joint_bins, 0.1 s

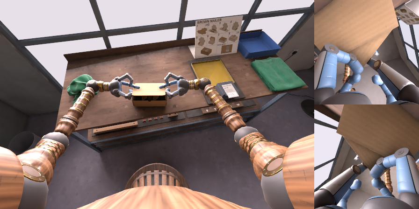R joints 51 35 -75 71 121 -74 -169, 672 -50 140, -1 100 -8, -95 1 30, 15, tips 0 -1 179, 26 0 125, 0 34 135, -34 0 132. L joints 54 37 -75 68 123 -80 -171, 673 114 141, -2 -100 -8, 95 1 -30, 17, tips 0 3 180, 25 -1 125, 4 -33 134, -34 0 132. Torso joints 433. Base. Head -2 59. Camera 103 -2 863, 52 -2 -86, -3 -100 0

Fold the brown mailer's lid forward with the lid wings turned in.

130 128 129 128 128 126 128 21 128 128 128 129 128 128 128 129 127 128 128 128 128 129 130 125 129 125 127 16 128 128 128 129 128 129 127 128 128 128 128 128 128 128 128 128 128 128
